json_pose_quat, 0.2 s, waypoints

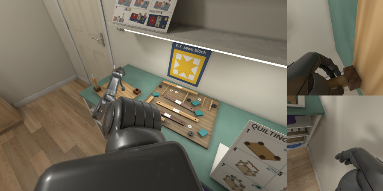R 277 -376 204, -25 4 -97, 95 -16 -26, 96, tips 15 -12 123, 21 106 124, 4 106 125, -13 107 122, -28 104 102. L -60 937 68, -51 70 -49, -81 -59 0, 22, tips 15 -27 124, 24 -64 125, 7 -64 126, -10 -43 56, -22 -42 51. Base. Head 79 44. Camera 5 82 621, 14 71 -69, 98 -19 0
{"right": {"position": [0.277, -0.376, 0.204], "rotation": [0.099, -0.758, -0.640, 0.083], "gripper": 0.096, "thumb": [0.015, -0.012, 0.123], "index": [0.021, 0.106, 0.124], "middle": [0.004, 0.106, 0.125], "ring": [-0.013, 0.107, 0.122], "little": [-0.028, 0.104, 0.102]}, "left": {"position": [-0.060, 0.937, 0.068], "rotation": [0.229, -0.770, 0.392, 0.448], "gripper": 0.022, "thumb": [0.015, -0.027, 0.124], "index": [0.024, -0.064, 0.125], "middle": [0.007, -0.064, 0.126], "ring": [-0.010, -0.043, 0.056], "little": [-0.022, -0.042, 0.051]}, "base": [0.000, 0.000, 0.000], "head": [1.379, 0.764]}

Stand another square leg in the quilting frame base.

{"left": {"gripper": 0.033, "thumb": [0.015, -0.022, 0.124], "index": [0.024, -0.071, 0.125], "middle": [0.007, -0.071, 0.126], "ring": [-0.010, -0.042, 0.057], "little": [-0.022, -0.041, 0.052]}}
